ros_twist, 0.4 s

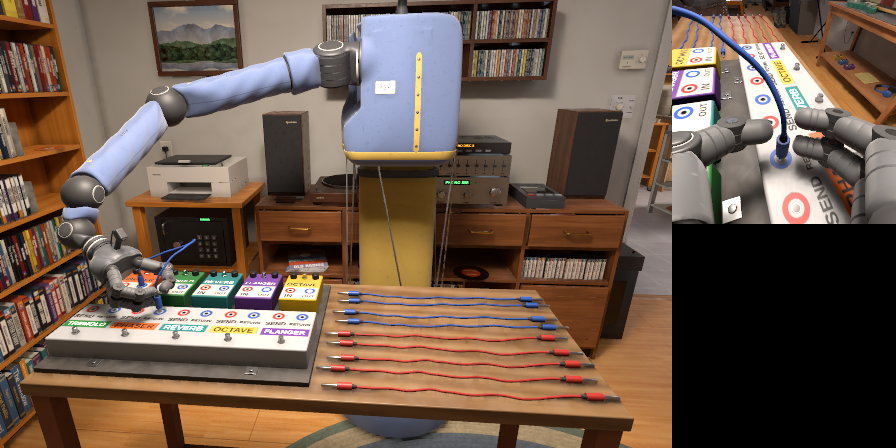R 805 -536 104, 26 87 -43, 96 -28 0, 19, tips 0 -22 158, 15 19 159, -15 20 160. Base. Camera 1541 -42 537, -94 -13 -33, -13 99 -1

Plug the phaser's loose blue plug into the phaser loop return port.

twist: {linear: {x: 0.001, y: 0.002, z: 0.000}, angular: {x: 0.00, y: 0.00, z: 0.00}}
gripper: {position: 0.011}
thumb: {thumb_x: 0.000, thumb_y: 0.015, thumb_z: 0.001}
index: {index_x: 0.000, index_y: -0.011, index_z: 0.002}
middle: {middle_x: 0.000, middle_y: -0.013, middle_z: 0.000}
cmd_vel: {linear: {x: 0.000, y: 0.000}, angular: {z: 0.000}}
